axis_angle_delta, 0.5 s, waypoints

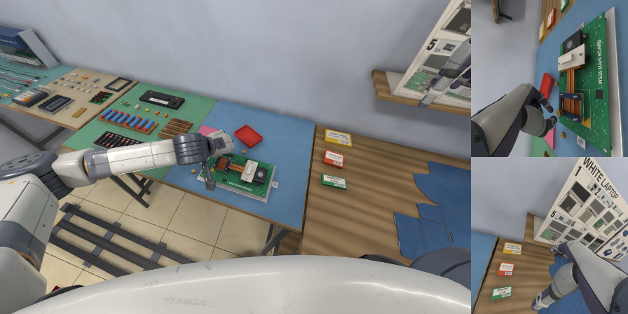R 410 -448 367, 0 0 -100, 62 -79 0, 96, tips 15 -12 123, 21 106 124, 4 106 125, -13 107 122, -28 104 102. L 512 22 80, 50 22 -84, -37 93 2, 0, tips 16 -36 123, 16 -58 123, 6 -44 73, -10 -40 65, -21 -39 58. Base. Head -5 54. Camera 123 -5 575, 59 -5 -81, -9 -100 0

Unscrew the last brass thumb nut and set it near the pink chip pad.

right position: 0.0 -0.1 -0.1; rotation: 0.05 -0.01 1.00 0.6
left position: 0.4 0.0 0.5; rotation: -0.12 0.72 -0.68 39.0; gripper: 1.1; thumb: -0.1 0.7 0.1; index: -0.1 -0.7 0.2; middle: 0.0 0.0 0.1; ring: 0.0 0.0 0.2; little: 0.0 0.0 0.1
base: 0.0 0.0 0.0
head: 0.2 0.0
